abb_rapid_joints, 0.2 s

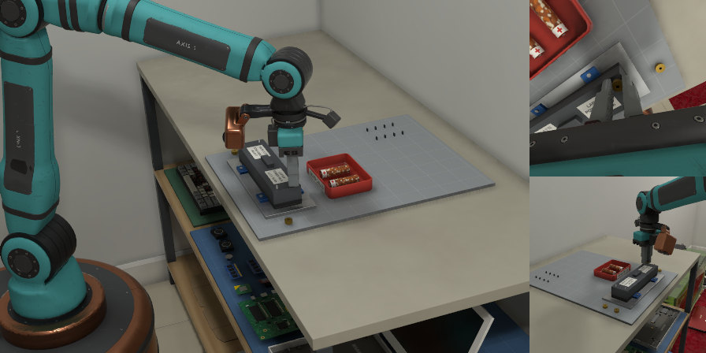R joints 20 4 104 0 71 167, 651 -217 74, 0 0 -100, -12 -99 0, 14. Camera 541 -1786 898, 3 89 -46, 100 -7 -7
MoveAbsJ [20.1,4.4,103.9,-0.3,71.4,166.9], vmax, fine, tool0;
g_MoveTo 13.8;

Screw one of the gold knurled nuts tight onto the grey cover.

MoveAbsJ [20.3,4.4,104.0,0.3,71.5,149.7], vmax, fine, tool0;
g_MoveTo 23.8;
